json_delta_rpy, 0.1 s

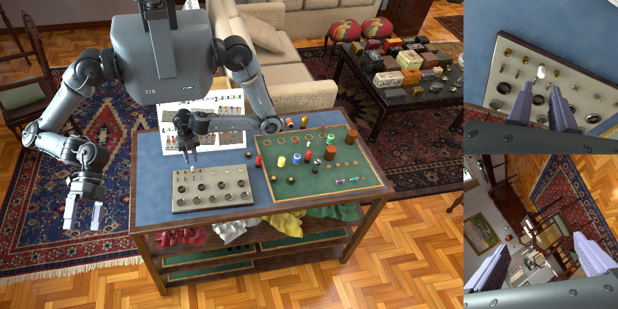R 524 -290 1201, 85 -22 -47, -37 38 -85, 94. L 95 38 934, 23 5 -97, -21 98 0, 27. Base. Camera 1050 46 2030, -65 12 -75, 18 98 0

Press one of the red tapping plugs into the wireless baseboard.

{}
